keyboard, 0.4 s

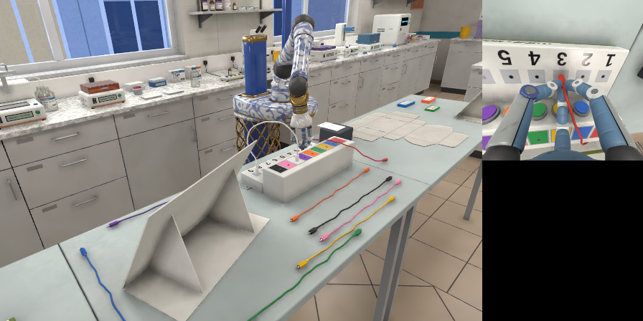R 240 510 1220, 13 99 4, 96 -13 25, 2, tips 0 -9 147, 8 7 147, -6 3 146. Base. Camera 593, -2 42 91, 100 4 0

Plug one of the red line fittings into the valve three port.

> thumb 0 -15 2 index 13 8 3 middle -13 8 3
